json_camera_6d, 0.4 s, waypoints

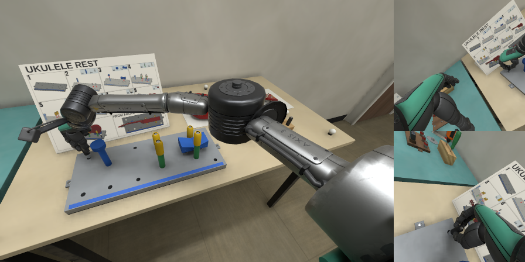R -361 53 506, -4 74 67, -87 -36 34, 8, tips 15 35 124, 24 58 125, 6 58 125, -10 43 56, -22 42 51. L -533 -4 187, -4 73 68, 34 65 -68, 96, tips 15 12 123, 21 -106 124, 4 -106 125, -13 -107 122, -28 -104 102. Base. Head -20 36. Camera 474, 4 -73 -68
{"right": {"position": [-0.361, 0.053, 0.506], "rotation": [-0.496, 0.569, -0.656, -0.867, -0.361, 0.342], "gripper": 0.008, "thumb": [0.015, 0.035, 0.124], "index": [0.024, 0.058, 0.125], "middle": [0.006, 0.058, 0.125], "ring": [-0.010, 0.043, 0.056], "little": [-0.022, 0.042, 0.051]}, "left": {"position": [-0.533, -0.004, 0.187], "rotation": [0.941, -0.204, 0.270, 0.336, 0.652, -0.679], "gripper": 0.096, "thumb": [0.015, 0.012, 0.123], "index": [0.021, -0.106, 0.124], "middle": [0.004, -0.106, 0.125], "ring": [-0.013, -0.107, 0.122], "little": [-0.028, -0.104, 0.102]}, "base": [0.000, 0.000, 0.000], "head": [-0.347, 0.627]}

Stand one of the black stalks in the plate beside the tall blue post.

{"right": {"position": [-0.363, 0.055, 0.507], "rotation": [-0.496, 0.574, -0.652, -0.866, -0.379, 0.326], "gripper": 0.000, "thumb": [0.015, 0.046, 0.120], "index": [0.023, 0.053, 0.123], "middle": [0.006, 0.053, 0.123], "ring": [-0.010, 0.042, 0.056], "little": [-0.021, 0.042, 0.051]}, "left": {"position": [-0.532, -0.004, 0.187], "rotation": [0.941, -0.203, 0.271, 0.336, 0.652, -0.679], "gripper": 0.096, "thumb": [0.015, 0.012, 0.123], "index": [0.021, -0.106, 0.124], "middle": [0.004, -0.106, 0.125], "ring": [-0.013, -0.107, 0.122], "little": [-0.028, -0.104, 0.102]}, "base": [0.000, 0.000, 0.000], "head": [-0.347, 0.627]}
